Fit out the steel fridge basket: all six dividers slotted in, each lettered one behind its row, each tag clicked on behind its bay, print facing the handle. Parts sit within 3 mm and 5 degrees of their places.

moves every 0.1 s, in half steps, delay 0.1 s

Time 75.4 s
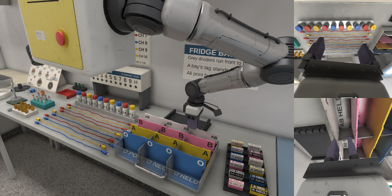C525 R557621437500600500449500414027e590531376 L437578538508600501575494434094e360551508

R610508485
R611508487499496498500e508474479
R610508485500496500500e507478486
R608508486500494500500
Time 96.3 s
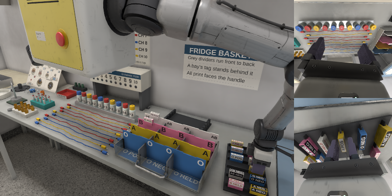C525 R605646395500600500459500409027e589528358 L437578538508600501575495434094e360551508

R500516500
R502504499
hold
hold
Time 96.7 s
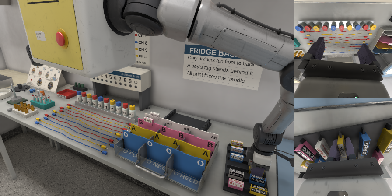C525 R605648395500600500459500409013e589530359 L437578538508600501575495434094e360551508

hold
hold
R500486500
R498466501
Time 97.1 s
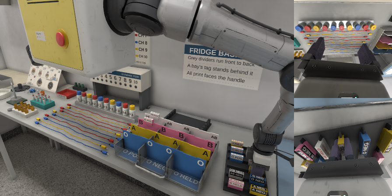C525 R605647395500600500459500409012e589529359 L437578538508600501575495434094e360551508

R495438503
R484416508500502500500
R462410518e501442455
R440418528501502502500
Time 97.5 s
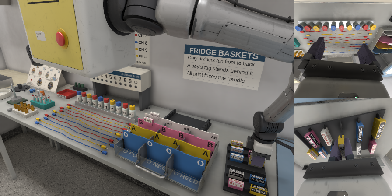C525 R600629397501600500458500409012e590519350 L437578538508600501575494434094e360551508

R418442538501504502500
R403466542498506501500
R396480548
R397486549501504502500
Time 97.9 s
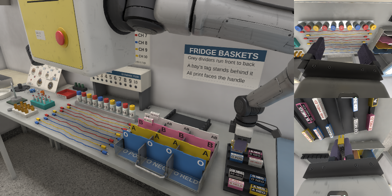C525 R582622405501600500455500411012e590517349 L437578538508600501575494434094e360551508

R398488547501504502500e507520539
R397490545e507524549
R396488548500502500500e505530559
R396488548500504500500
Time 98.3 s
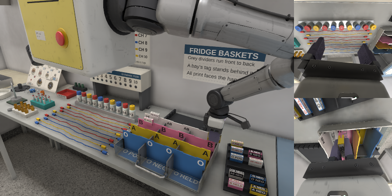C525 R561619415500600500453500412012e591522359 L437578538508600501575495434094e360551508

R396488548500504500500
R398490547500504500500
R398490547
R398488547501504502500e483546587
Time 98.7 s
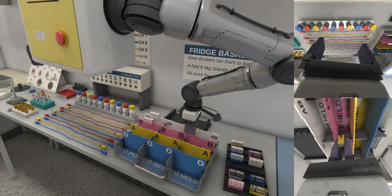C525 R539617425501600500451500413012e590532374 L437578538508600501575495434094e360551508

R396488546
R397488545500504500500
R398490547
R398490547500502500500
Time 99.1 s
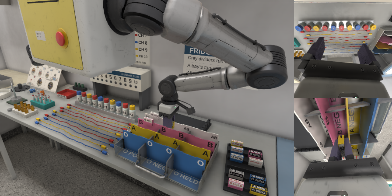C525 R517614434501600500449500414012e583542393 L437578538508600501575495434094e360551508

R398488547501504502500e444544594
R399492544
R418514538500504500500
R440538528
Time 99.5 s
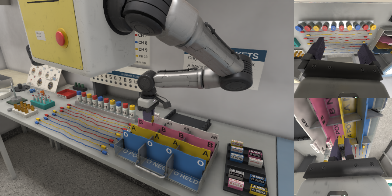C525 R497614443500600500446500416012e570552411 L437577538508600501575495434094e360551508

R469546514
R489542505
R500528500
R501514497
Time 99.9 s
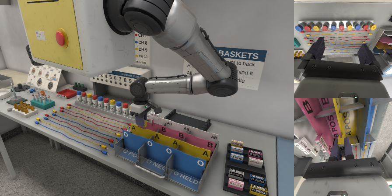C525 R493623445500600500446500416012e565557413 L437578538508600501575495434094e360551508

R502504499
hold
hold
R500508500
R502518499
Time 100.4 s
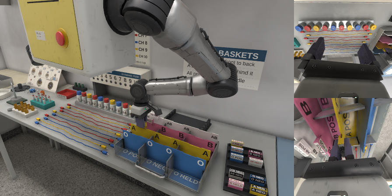C525 R493623445500600500446500416012e565557412 L437578538508600501575494434094e360551508

R500522500
R500524500
R500524500
R502524499
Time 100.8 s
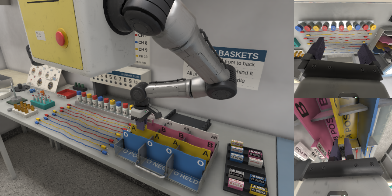C525 R493627445500600500446500416012e564559412 L437578538508600501575494434094e360551508

R502524499
hold
hold
hold
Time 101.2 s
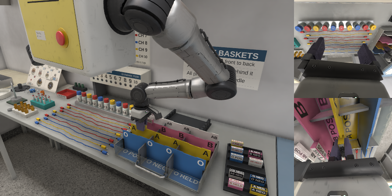C525 R493628445500600500446500416012e564559412 L438578538508600501575494434094e360551508

R501514497500500500515
R501504497
hold
R500502500
hold
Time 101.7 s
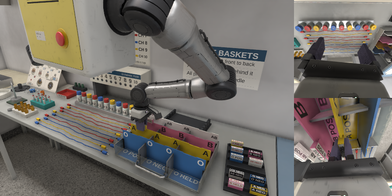C525 R493628445500600500446500416014e564559411 L437578538508600501575495434094e360551508

hold
hold
hold
hold
R500486500
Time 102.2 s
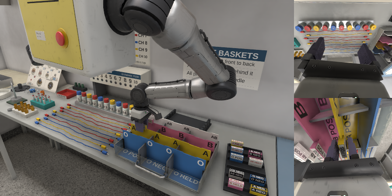C525 R493628445500600500446500416027e564559411 L437577538508600501575495434094e360551508

R502470499
R506450499e518474510
R514440496
R538454487500498500500
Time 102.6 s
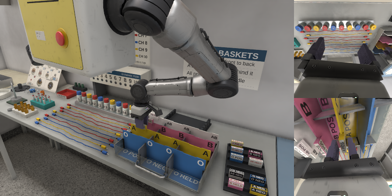C525 R494620445500600500446500416027e567554412 L437578538508600501575494434094e360551508

R565480479
R590500470500496500500
R599508467500496500500
R603510466500496500500
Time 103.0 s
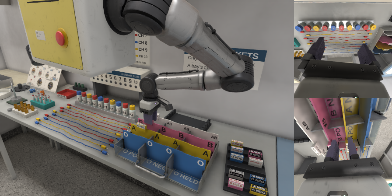C525 R509616440500600500448500415027e579546400 L437578538508600501575494434094e360551508

R604510468500496500500
R606508467499496498500e541446426
R606508467499496498500e534446429
R604508468500496500500e526450428
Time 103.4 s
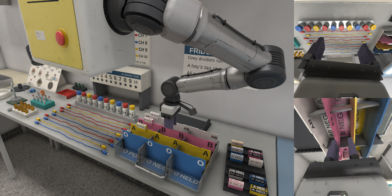C525 R531618433500600500450500413027e588535384 L437578538508600501575494434094e360551508

R603510466500496500500
R604510468500496500500
R604508468500496500500
R605508465500496500500
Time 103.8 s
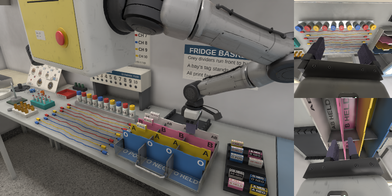C525 R556620426500600500453500411027e591526369 L437578538508600501575494434094e360551508

R605508465500496500500
R604510468500496500500
R602510468499496498500e503474472
R602516468499496498500
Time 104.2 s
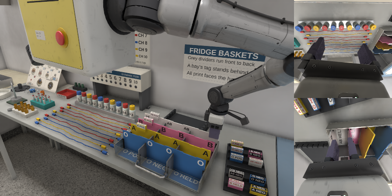C525 R575622419500600500456500410027e592520360 L437578538508600501575494434094e360551508

R596526469500496500500
R571548476500496500500
R542566485
R517562494
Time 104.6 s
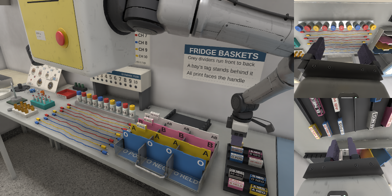C525 R593630414500600500458500409027e591523361 L438578537508600501575494434094e360551508

R504544500
R500520500
R500506500
hold
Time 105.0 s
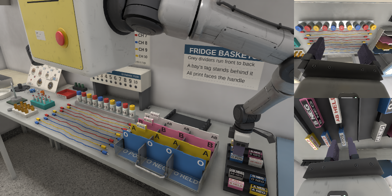C525 R594637413500600500458500409027e591526364 L437578538508600501575495434094e360551508

hold
R498516501
R500534500
R500546500
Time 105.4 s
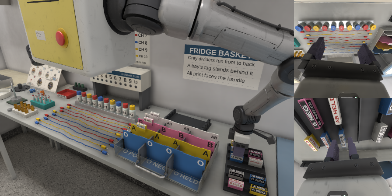C525 R594641413500600500459500409027e590529365 L437578538508600501575495434094e360551508

R500544500500500500473
R501532502e495518522
R500516500
hold
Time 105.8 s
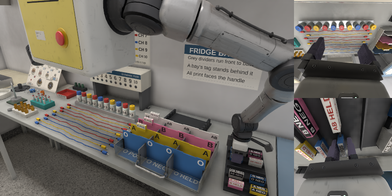C525 R594648414500600500459500409015e589533370 L437577538508600501575495434094e360551508

hold
R500500500
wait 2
R500486500
R500466500
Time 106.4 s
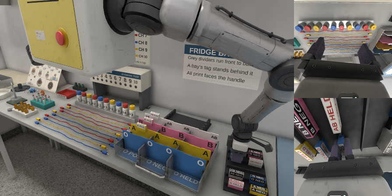C525 R594647414500600500459500409012e589532369 L437578538508600501575495434094e360551508

R497436499
R487412501
R468406506500502500500
R441414512
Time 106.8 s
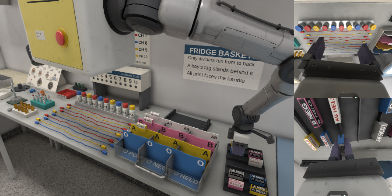C525 R592633414501600500458500409012e591522360 L437578538508600501575494434094e360551508

R416436514499504503500e503474483
R400458517499506503500e502494504
R390478520500506500500e501510517
R386490520500504500500
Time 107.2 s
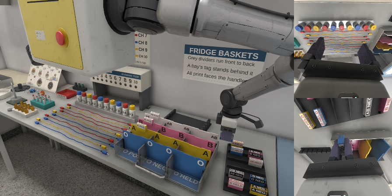C525 R571620417500600500455500411012e592520359 L437578538508600501575494434094e360551508

R387492521500504500500
R387492521
R387492521501504502500
R388494519
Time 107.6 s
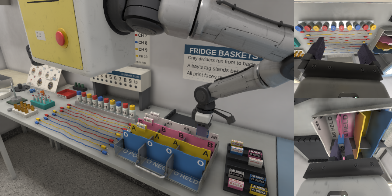C525 R550619421501600500453500412012e591528368 L437578538508600501575495434094e360551508

R388494521500504500500e484550567
R388492521500504500500e480552575
R388492521
R389492518498504501500
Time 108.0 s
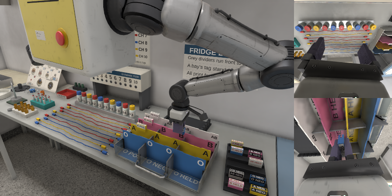C525 R524617426500600500450500413012e586539383 L437578538508600501575495434094e360551508

R388492519
R387492521501504502500
R388492521
R392496519500504500500
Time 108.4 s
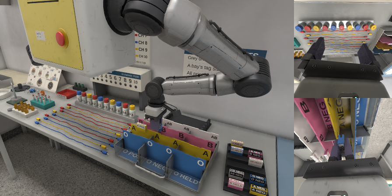C525 R503615429500600500448500415012e574553399 L437578538508600501575495434094e360551508

R408508516500504500500e432550562
R428522511
R461534507500502500500
R487538501
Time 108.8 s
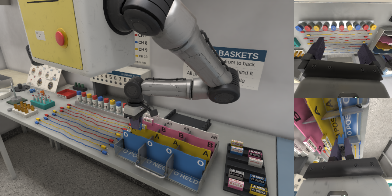C525 R485618432500600500446500416012e562562408 L437578538508600501575495434094e360551508

R500528500
R502514499
R500504500
R500502500
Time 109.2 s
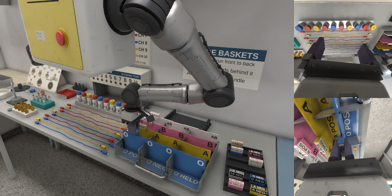C525 R484623432500600500446500416012e561564407 L437578538508600501575495434094e360551508

hold
hold
R500508500
R499516498
